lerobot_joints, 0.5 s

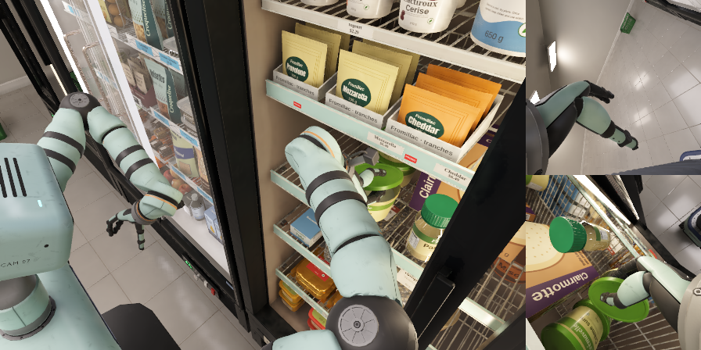R joints 118 56 -89 91 104 -101 -93, 646 -194 1176, 97 -13 -22, -25 -29 -92, 16, tips 13 25 105, 18 54 105, 4 53 105. L joints 108 65 -109 137 -104 124 -37, 242 261 947, -42 0 -91, 32 -93 -15, 80, tips 13 7 104, 17 -86 105, 3 -85 105. Torso joints 224. Camera 162 -391 1660, 48 55 -69, 72 -69 -5
{"right_j1.pos": 118.4, "right_j2.pos": 56.5, "right_j3.pos": -88.8, "right_j4.pos": 90.5, "right_j5.pos": 103.8, "right_j6.pos": -100.6, "right_j7.pos": -92.6, "right_grip.pos": 19, "right_thumb_x.pos": 12.8, "right_thumb_y.pos": 25.2, "right_thumb_z.pos": 104.5, "right_index_x.pos": 17.7, "right_index_y.pos": 53.5, "right_index_z.pos": 105.4, "right_middle_x.pos": 3.9, "right_middle_y.pos": 53.4, "right_middle_z.pos": 105.2, "left_j1.pos": 108.2, "left_j2.pos": 65.5, "left_j3.pos": -109.4, "left_j4.pos": 136.5, "left_j5.pos": -104.5, "left_j6.pos": 123.7, "left_j7.pos": -36.6, "left_grip.pos": 99, "left_thumb_x.pos": 12.8, "left_thumb_y.pos": 7.0, "left_thumb_z.pos": 104.3, "left_index_x.pos": 17.3, "left_index_y.pos": -85.6, "left_index_z.pos": 105.4, "left_middle_x.pos": 3.3, "left_middle_y.pos": -85.0, "left_middle_z.pos": 105.3, "t1.pos": 223.6}

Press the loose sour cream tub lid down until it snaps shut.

{"right_j1.pos": 118.8, "right_j2.pos": 57.1, "right_j3.pos": -88.6, "right_j4.pos": 90.8, "right_j5.pos": 104.3, "right_j6.pos": -101.0, "right_j7.pos": -92.8, "right_grip.pos": 36, "right_thumb_x.pos": 12.6, "right_thumb_y.pos": 16.8, "right_thumb_z.pos": 104.5, "right_index_x.pos": 17.7, "right_index_y.pos": 62.1, "right_index_z.pos": 105.4, "right_middle_x.pos": 3.8, "right_middle_y.pos": 62.3, "right_middle_z.pos": 105.2, "left_j1.pos": 108.2, "left_j2.pos": 65.5, "left_j3.pos": -109.4, "left_j4.pos": 136.5, "left_j5.pos": -104.5, "left_j6.pos": 123.7, "left_j7.pos": -36.6, "left_grip.pos": 99, "left_thumb_x.pos": 12.6, "left_thumb_y.pos": 7.2, "left_thumb_z.pos": 104.3, "left_index_x.pos": 17.3, "left_index_y.pos": -85.7, "left_index_z.pos": 105.6, "left_middle_x.pos": 3.4, "left_middle_y.pos": -85.2, "left_middle_z.pos": 105.3, "t1.pos": 223.6}
